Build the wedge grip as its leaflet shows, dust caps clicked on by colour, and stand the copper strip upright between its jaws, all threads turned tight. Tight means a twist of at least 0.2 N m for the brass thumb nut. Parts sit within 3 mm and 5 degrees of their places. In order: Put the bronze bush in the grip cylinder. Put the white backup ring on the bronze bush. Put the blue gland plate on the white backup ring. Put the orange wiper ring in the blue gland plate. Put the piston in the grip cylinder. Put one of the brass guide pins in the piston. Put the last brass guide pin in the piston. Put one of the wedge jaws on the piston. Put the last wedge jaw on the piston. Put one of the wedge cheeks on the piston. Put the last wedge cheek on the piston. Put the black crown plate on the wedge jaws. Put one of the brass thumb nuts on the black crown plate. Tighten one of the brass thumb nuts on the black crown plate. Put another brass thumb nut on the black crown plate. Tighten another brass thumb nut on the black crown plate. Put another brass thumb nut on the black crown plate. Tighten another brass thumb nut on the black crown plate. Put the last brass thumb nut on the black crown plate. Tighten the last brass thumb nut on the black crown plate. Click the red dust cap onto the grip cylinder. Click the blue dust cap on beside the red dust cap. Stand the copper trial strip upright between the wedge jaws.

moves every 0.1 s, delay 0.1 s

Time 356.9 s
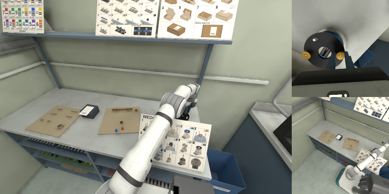C536 R581661422500600500589500545024e528581349 E423536

R500499499500522500500
R499500500500527500500
R499500500500526500500
R499500500500517500500
hold
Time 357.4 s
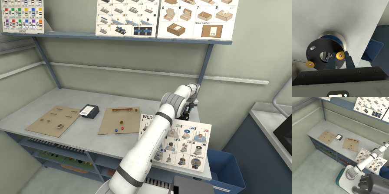C536 R581661422500600501599500510026e528581349 E423536

hold
R499500500499500500510
R499500500499500500508
hold
hold
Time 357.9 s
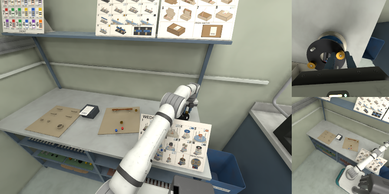C536 R581661422500600500600500508033e528581349 E423536

hold
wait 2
R500492500
R499483501
R492473503500498500500
R483470506500493500507
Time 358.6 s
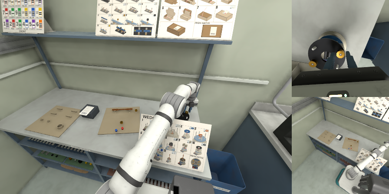C536 R581657422500600500600500508033e527579349 E423536

R474480509500478500500
R468495511500463500500
R461505514500455500500
R455506516500453500500
R451507517500453501500
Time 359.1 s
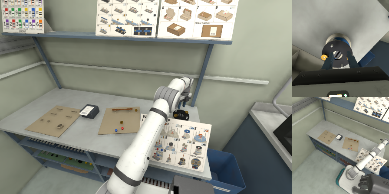C536 R567651427500600500585500552040e519572350 E423536

R451507518500453501500
R452507518500454501500
R451507517500454500500
R451507517500453500500
R452508517500453500500
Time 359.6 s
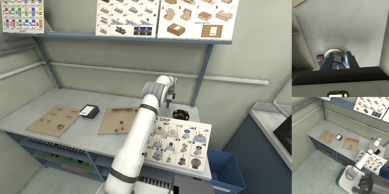C536 R542655436500600500517500599040e507569354 E423536

R452508517500453501500
R452508517500454501500
R451507517500454501500
R451507518500453500500
R452507518500453500500
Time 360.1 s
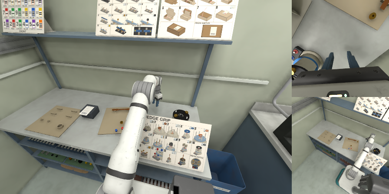C536 R516659445500600500437500578040e495571360 E423536

R452508517500454500500
R452507517500454501500
R453507516500453501500
R460508514500453500500
R468509511500455500500
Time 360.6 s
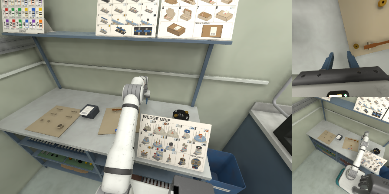C536 R491663454500600500400500504040e482579365 E423536

R474511509500465500500
R476517509500476500500
R479529508500488500500
R483537506
R491533503
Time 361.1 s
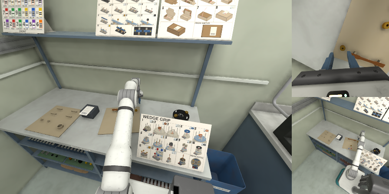C536 R477671459501600500413500451040e475589370 E423536

R497523501
R500511500
hold
R500500500
hold
hold
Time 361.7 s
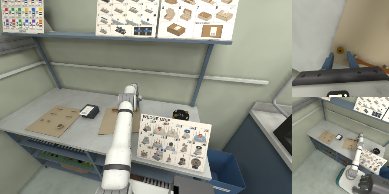C536 R474682460500600500413500451040e474595371 E423536

hold
R500500500
hold
R500501500
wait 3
R500504500
R501510499
R501515499
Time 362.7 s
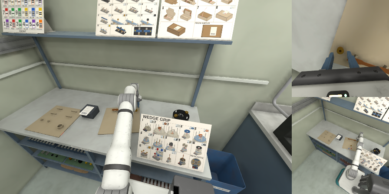C536 R474683460500600500413500451040e474596372 E423536

R501516500
R500515500
R500512500
R500506500
hold
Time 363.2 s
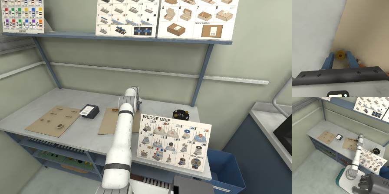C536 R475690460500600500413500451040e474600372 E423536

R500500500
hold
R500500500500500500474
hold
hold
hold
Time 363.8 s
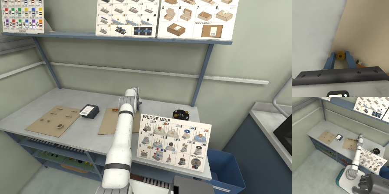C536 R475691460500600500413500451028e474601373 E423536

hold
hold
R500498500
R500491500
R500481500
R500463500
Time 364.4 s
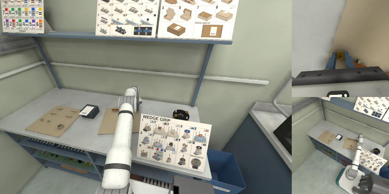C536 R475688460500600500413500451025e474600372 E423536

R500447500
R503436499
R508437496500498500500
R521448492499489500500
R535463487499478501500
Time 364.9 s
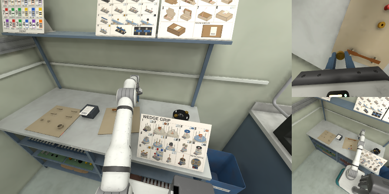C536 R479658458501600500416501445025e476582367 E423536

R549480482499469501500
R558491477500463500500
R562496475500461500500
R563497475500461500500
R563498476500461500500
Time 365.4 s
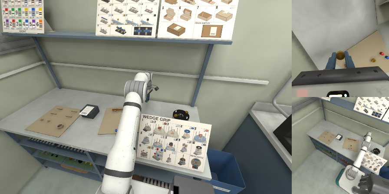C536 R508652447500600500466500406025e490569359 E423536

R563498476500461500500
R563498475500461500500
R564498475500461500500
R564498475500461499500
R562498477500461499500
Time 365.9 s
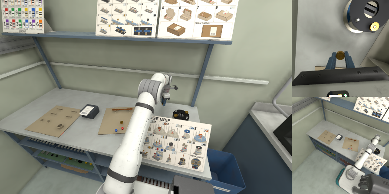C536 R538651435499600500528500404025e503566354 E423536

R552499480500465500500
R541503484500471500500
R526509489500482500500
R514512494
R505509498
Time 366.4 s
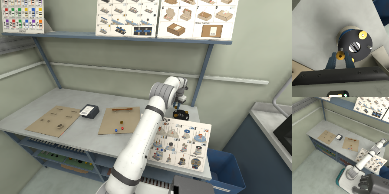C536 R560653427499600500570501429025e516568349 E423536

hold
hold
hold
R500504500
R500507500
R500507500
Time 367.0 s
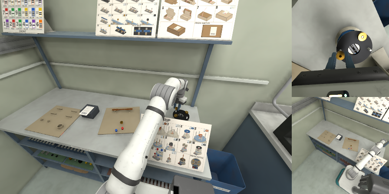C536 R561656427500600500570500429025e517570350 E423536

R500505500
R499504500
R499504500
hold
hold
